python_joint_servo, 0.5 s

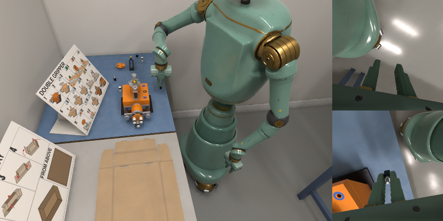R joints 48 44 -68 123 94 -117 42, 345 -173 887, 1 0 -100, -93 37 -1, 11. L joints -13 19 -35 51 18 -30 36, 73 282 483, 0 0 -100, 2 100 0, 30. Torso joints 376. Base. Camera 729 688 1638, -31 -63 -71, -91 41 3
right.servo_j([0.835, 0.764, -1.194, 2.144, 1.646, -2.051, 0.728])
right.gripper.move(0.011)
left.servo_j([-0.221, 0.330, -0.605, 0.894, 0.314, -0.531, 0.633])
left.gripper.move(0.030)
torso.move(0.376)
base.move(0.000, 0.000, 0.000)

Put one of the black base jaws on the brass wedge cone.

right.servo_j([1.170, 0.716, -1.182, 1.986, 2.017, -2.189, 1.036])
right.gripper.move(0.000)
left.servo_j([-0.222, 0.331, -0.604, 0.896, 0.314, -0.532, 0.634])
